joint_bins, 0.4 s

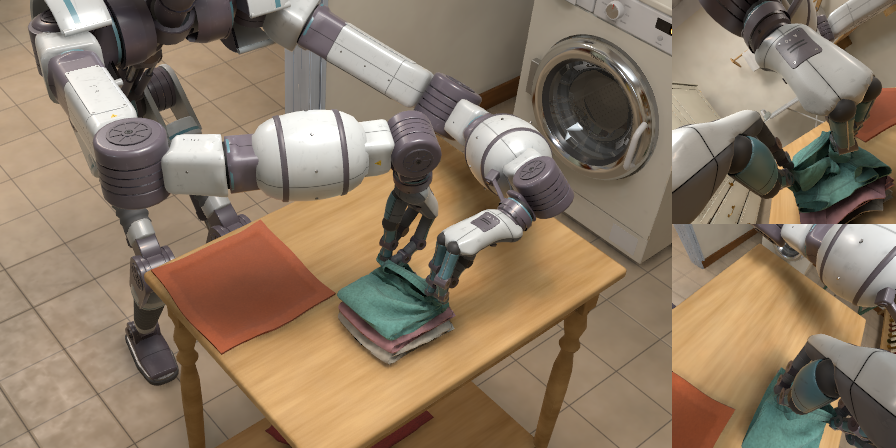R joints 132 12 -90 78 100 -85 -28, 757 105 908, 3 -49 -87, -7 87 -49, 0, tips 20 53 153, 31 64 155, 3 61 155. L joints 100 34 -44 70 115 -75 -62, 878 122 907, 3 -47 -88, -7 88 -47, 0, tips 22 -44 153, 31 -62 155, 4 -57 153. Torso joints 282. Base. Camera 1721 -694 2073, -61 43 -66, 55 83 3

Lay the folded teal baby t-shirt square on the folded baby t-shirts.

126 124 122 126 125 132 129 0 128 128 128 128 128 128 128 128 128 120 129 131 126 131 129 119 0 128 128 128 128 128 128 128 128 128 129 128 128 128
